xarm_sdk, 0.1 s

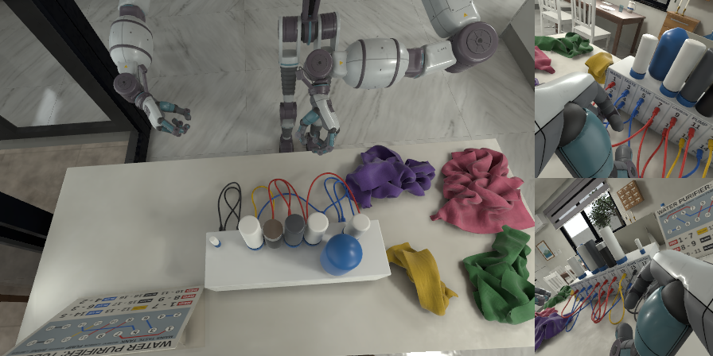R 473 -483 183, 9 90 -43, 98 -1 17, 12, tips 24 35 133, 26 81 136, 9 54 93. L 617 -90 197, 49 -51 -71, -69 -72 5, 11, tips 24 -36 133, 26 -81 135, 9 -55 93. Base. Camera 1081 -206 970, -43 -2 -90, 5 100 -5
right.set_servo_cartesian([472.6, -483.1, 182.8, 157.9, -62.5, 109.0])
right.set_gripper_position(85)
right.move_thumb(24.1, 35.3, 133.0)
right.move_index(26.1, 80.9, 135.6)
right.move_middle(8.8, 54.4, 92.6)
left.set_servo_cartesian([616.8, -89.7, 196.6, 175.9, -44.8, -40.7])
left.set_gripper_position(82)
left.move_thumb(24.3, -35.9, 133.4)
left.move_index(26.1, -80.9, 135.2)
left.move_middle(8.8, -54.5, 92.6)
base.move(0.0, 0.0, 0.0)

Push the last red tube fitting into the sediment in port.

right.set_servo_cartesian([472.8, -483.2, 182.8, 157.9, -62.4, 109.1])
right.set_gripper_position(89)
right.move_thumb(23.6, 35.0, 133.3)
right.move_index(25.9, 81.6, 135.3)
right.move_middle(8.8, 54.4, 92.7)
left.set_servo_cartesian([587.8, -85.3, 200.9, 176.8, -46.5, -50.8])
left.set_gripper_position(85)
left.move_thumb(23.6, -36.0, 133.7)
left.move_index(26.1, -80.9, 135.3)
left.move_middle(8.8, -54.5, 92.7)
